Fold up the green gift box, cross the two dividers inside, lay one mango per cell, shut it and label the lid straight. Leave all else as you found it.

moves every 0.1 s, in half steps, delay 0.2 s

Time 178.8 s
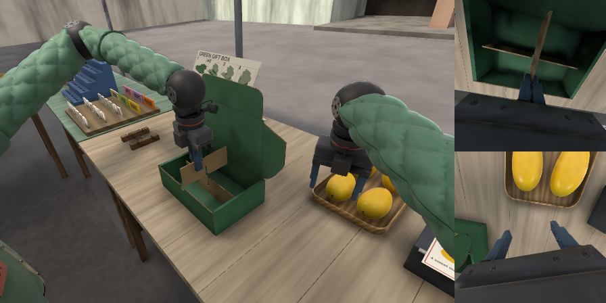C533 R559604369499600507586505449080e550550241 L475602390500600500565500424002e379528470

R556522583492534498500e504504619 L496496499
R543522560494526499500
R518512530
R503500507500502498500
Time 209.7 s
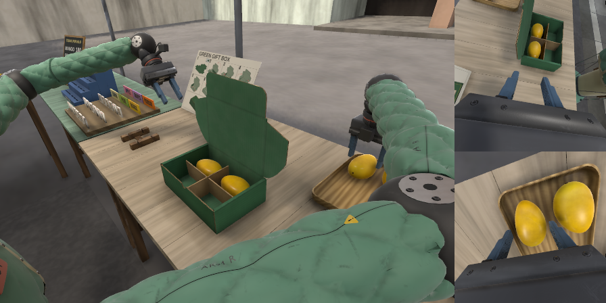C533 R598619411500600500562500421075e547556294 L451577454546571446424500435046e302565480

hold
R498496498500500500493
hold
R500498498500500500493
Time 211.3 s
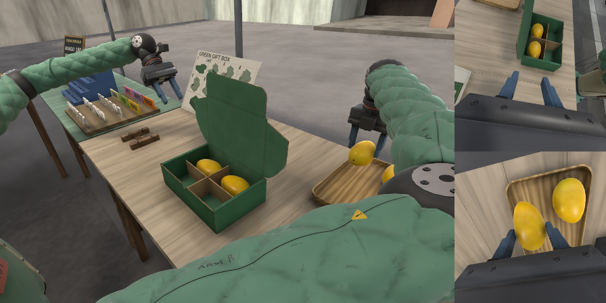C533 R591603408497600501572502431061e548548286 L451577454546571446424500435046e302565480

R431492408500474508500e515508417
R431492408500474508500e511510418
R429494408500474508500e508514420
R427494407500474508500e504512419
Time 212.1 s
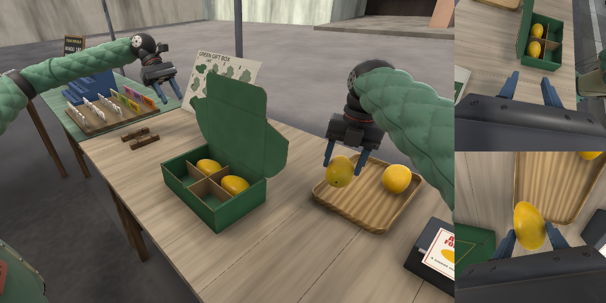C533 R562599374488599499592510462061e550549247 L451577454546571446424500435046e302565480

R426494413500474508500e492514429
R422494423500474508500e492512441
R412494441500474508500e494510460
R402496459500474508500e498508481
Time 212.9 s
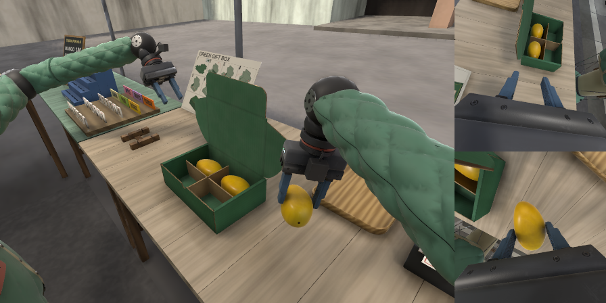C533 R526598349480598493598519498061e547551227 L451577454546571446424500435046e302565480

R402498529500474508500
R412498549500476508500e512486592
R420498569500476508500
R424498580501474506500
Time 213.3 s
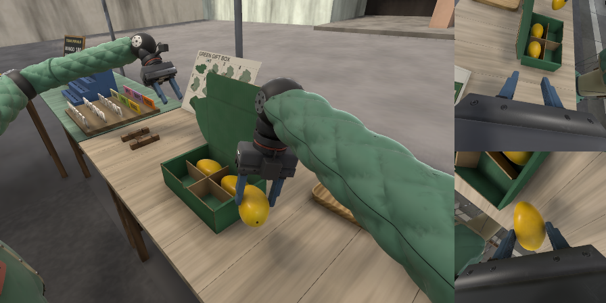C533 R507598352478597490596523514061e549550235 L451577454546571446424500435046e302565480

R428500583503474507500e505500624
R428500581503476507500e497496624
R428502581503476507500e492502627
R427506579501476506500e488508626
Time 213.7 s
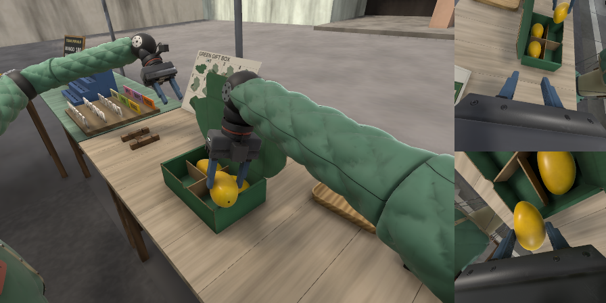C533 R490598370475596486590528533061e550546264 L451578454546571446424500435046e302565480

R426510581501476506500e484514627
R429510579503476507500e477514624
R427510579503474507500e473518621
R432508572503476507500e472518609
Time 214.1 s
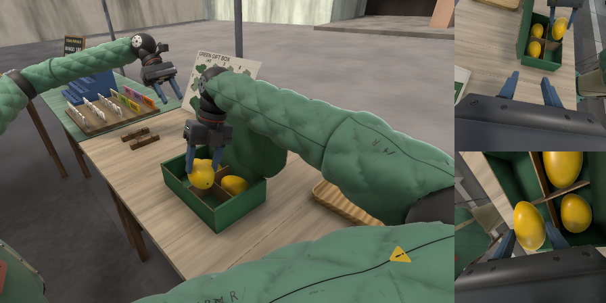C533 R476600386474595482583531546061e548547283 L451577454546571446424500435046e302565480

R456504544501486504500
R485498513
R501496496
hold
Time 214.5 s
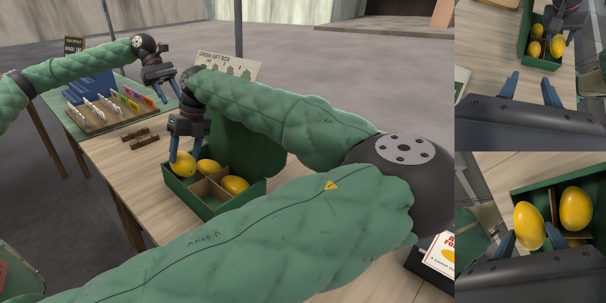C533 R463603401473594478573534559061e543549304 L451578454546571446424500435046e303565480

hold
hold
hold
hold
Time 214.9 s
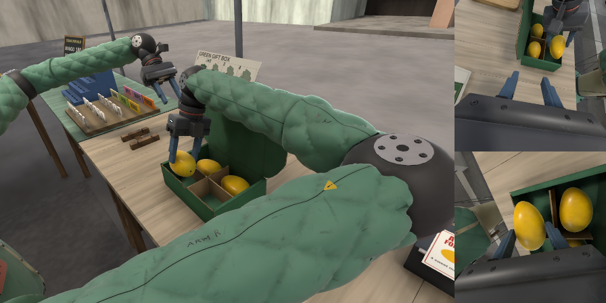C533 R463603400473594479573534559061e543549304 L451577454546571446424500435046e302565480

R501516494497498504500
R500536492495496505500
R500544492
R500534498502500500500
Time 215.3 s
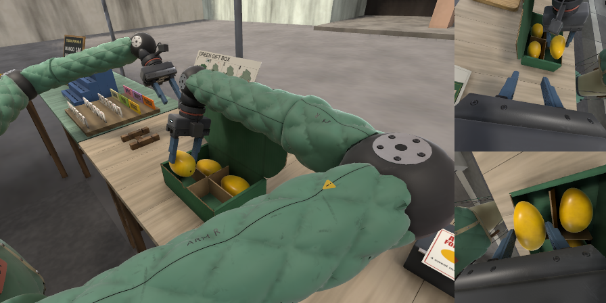C533 R463605400472593477572536559061e543552304 L451577454546571446424500435046e302565480

R505522503510500490500e499502504
R511512506519500479500e496480501
R509508506522500474500
R507514504522500474500
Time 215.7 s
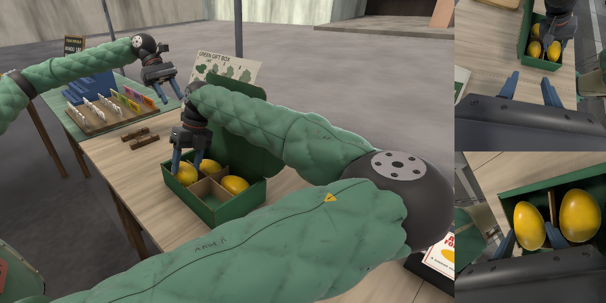C533 R464613401476595480573531561061e544552304 L451578454546571446424500435046e302565480

R505518503522500474500
R502522500519500477500
R500520498513500484500
R499516496508500491500
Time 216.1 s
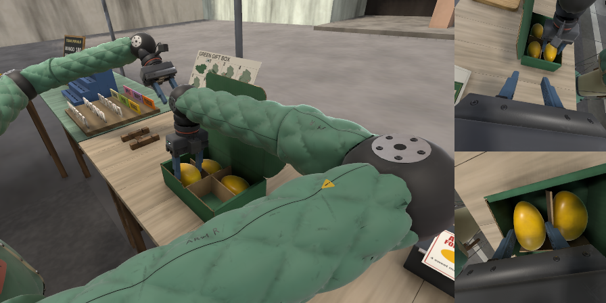C533 R465616402492599494577510564061e543548303 L451577454546571446424500435046e302565480

R501508496
hold
hold
R498496498
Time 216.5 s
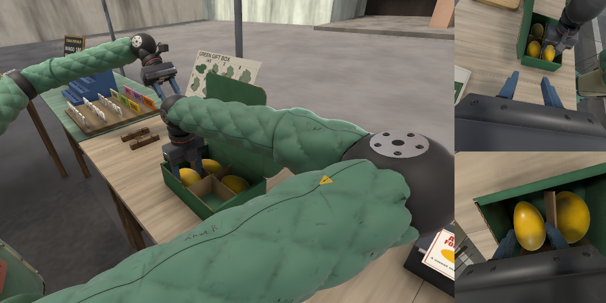C533 R465620402500600500577500564061e543548303 L451577454546571446424500435046e303565480

hold
hold
hold
R500496498
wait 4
R500496500
hold
R500498498500500500510
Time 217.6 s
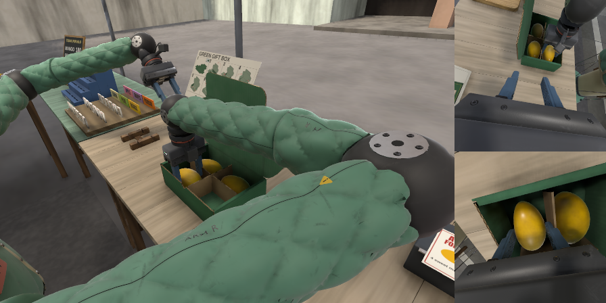C533 R465620402500600500577500564061e543548304 L451577454546571446424500435046e302565480

R500496498500500500507
hold
hold
R500496498
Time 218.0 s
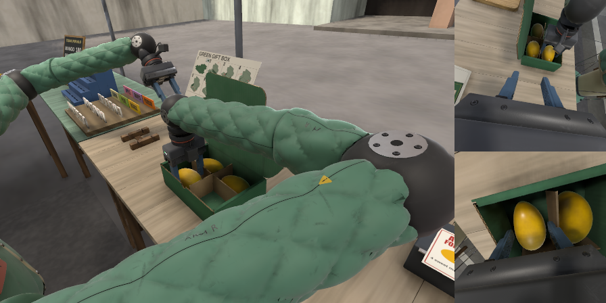C533 R466620402500600500577500564070e543548304 L451577454546571446424500435046e302565480

R500490498
R500476498e498490502
R502448498e494476499
R504424493e496470491
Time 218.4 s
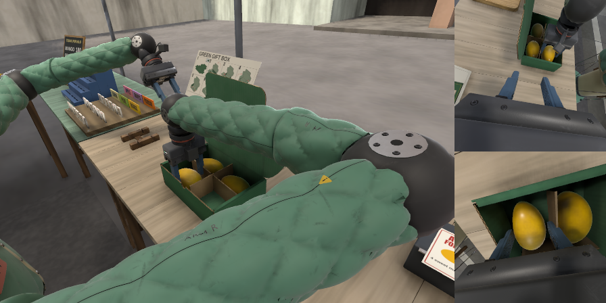C533 R466619402500600500577500564068e542547304 L451577454546571446424500435046e302565480

R513422466500508500500e503466464
R527436436502516500500
R550462416500522500500
R566482409500522500500e526504395
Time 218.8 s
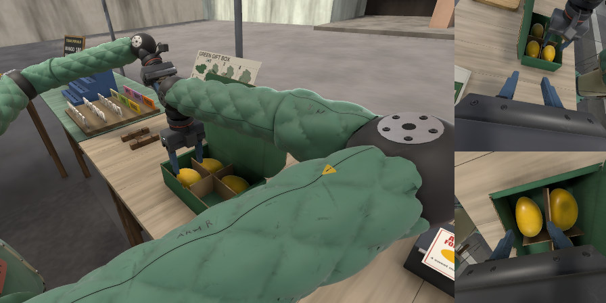C533 R468605398500600500579500561068e543539294 L451577454546571446424500435046e303565480

R575496411500522500500e525514389
R575496415500520500500e521520390
R575496413498522500500e515518389
R575494413498522500500e509518387
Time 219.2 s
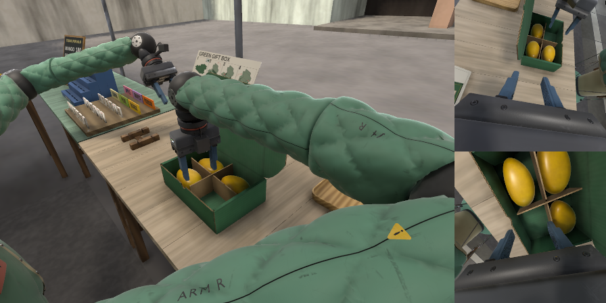C533 R481602380500600501588499548068e548540270 L451577454546571447424500435046e302565480

R573496415500520500500e504522389
R575496413500520500505e501528386
R579496414500522500500e494526389
R576498418498522500512e491528396
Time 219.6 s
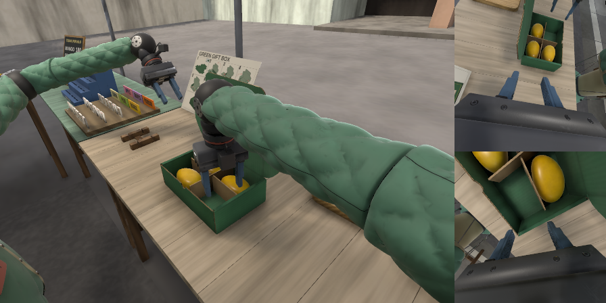C533 R495602365500600501593500536068e549543251 L451577454546571446424500435046e302565480

R577498422498522500500e488530401
R580498431500520500500e484530417
R587498455500520500500e488520440
R592500480500522500500
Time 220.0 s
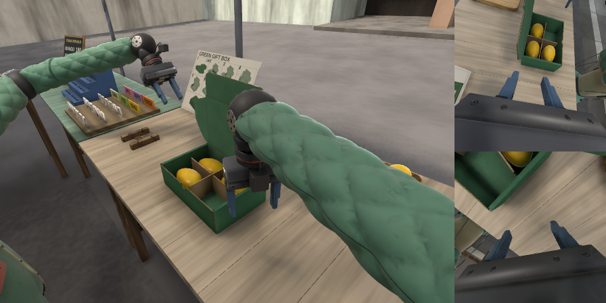C533 R513602346500600500598500519080e546550222 L451577454546571446424500435046e302565480

R600500510498522500500
R600500531498520498500
R601500545500520498500e513496548
R598500551500522498500e515494558
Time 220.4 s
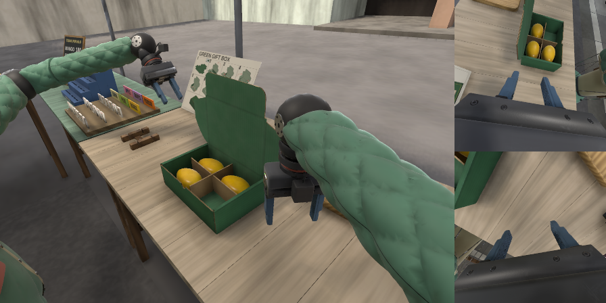C533 R530602343499600500600501505080e545552218 L451577454546571447424500435046e302565480

R595500554500522498500e515494564
R594500560500522498500e516494573
R591502562500520498500
R591502564500520498500
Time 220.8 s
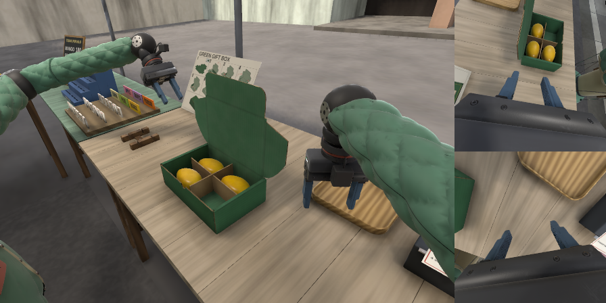C533 R554603354499600500599501488080e548550230 L451577454546571446424500435046e302565480

R591502564500520498500e513500586
R593500566502522498500e510498590
R591500566502522498500e509502596
R593500566500522498500e506506601
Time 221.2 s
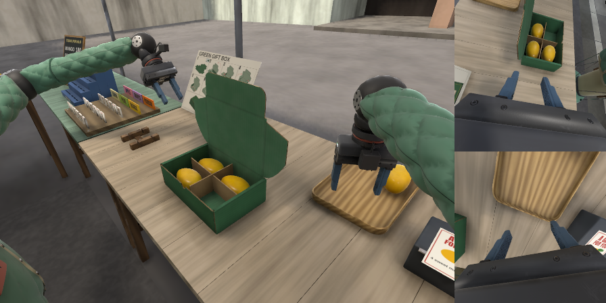C533 R573604367499600499596501473080e550550245 L451577454546571446424500435046e302565480

R590500568500520498500e503508607
R592502568501522496500e499508614
R591502566501522496500e496512620
R591502564502520498500e491518623
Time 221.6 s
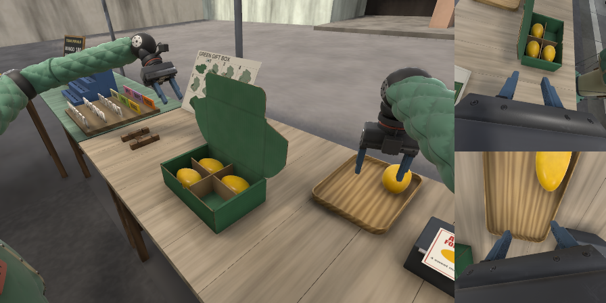C533 R591604379499600499592501460080e551550259 L451577454546571447424500435046e302565480

R585514562502520498500e486526628
R574526556500520498500e481532625
R544518536
R514506511501504496500
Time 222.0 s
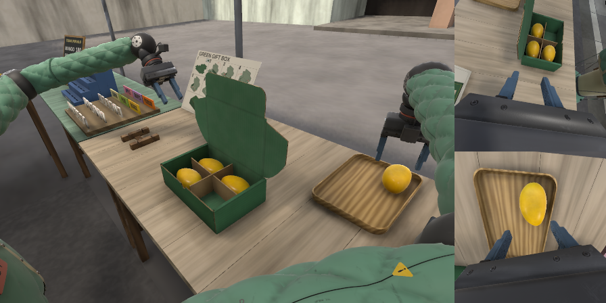C533 R612607394499600500584501445080e549553286 L451578454546571447424500435046e302565480

hold
hold
hold
hold
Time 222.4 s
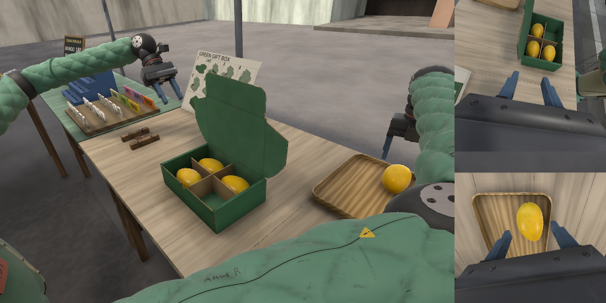C533 R616609397500600500581500442080e548554288 L451577454546571447424500435046e302565480

hold
hold
hold
hold
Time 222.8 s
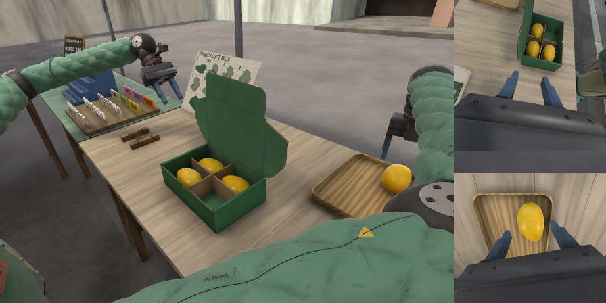C533 R616609397501600500582499442080e548554289 L451577454546571446424500435046e302565480

R498496498
hold
R499496496
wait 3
R501524494500504500495
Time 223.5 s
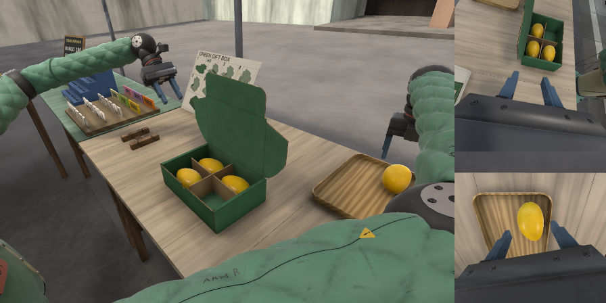C533 R616609397501600500582499442080e548554288 L451577454546571446424500435046e302565480

R502548492500508502500
R502554492500508502500
R501540494
R499522496
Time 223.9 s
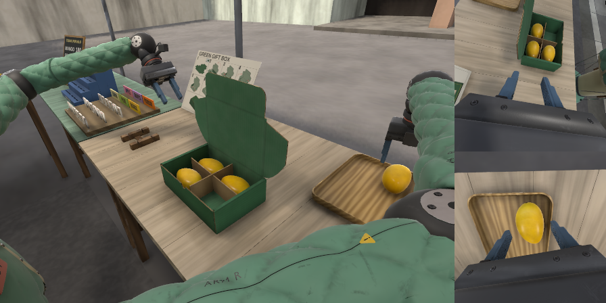C533 R616615396500600499579500439075e549558288 L451577454546571446424500435046e302565480

R498510498
hold
hold
hold
